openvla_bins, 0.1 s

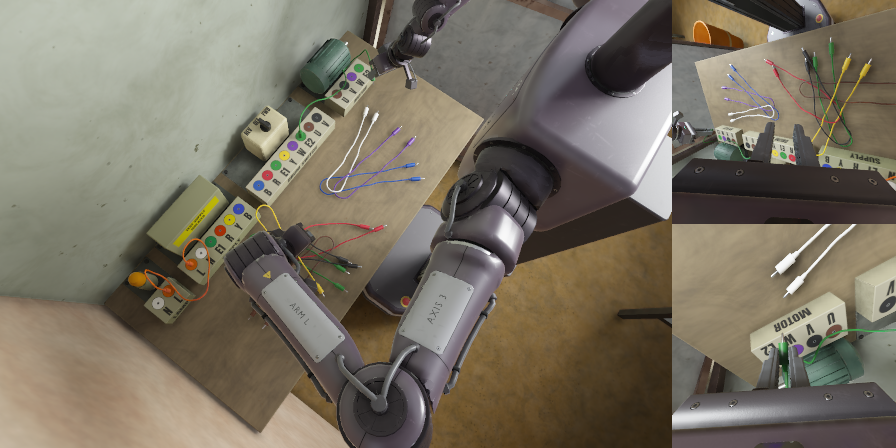R 116 -454 1165, -40 4 92, -80 47 -37, 12. L -71 39 851, 29 -14 95, -68 67 31, 24. Base. Camera 1939, 5 -25 -97

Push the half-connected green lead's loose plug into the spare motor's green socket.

126 126 124 146 115 127 1 128 128 128 128 128 128 55 128 128 128
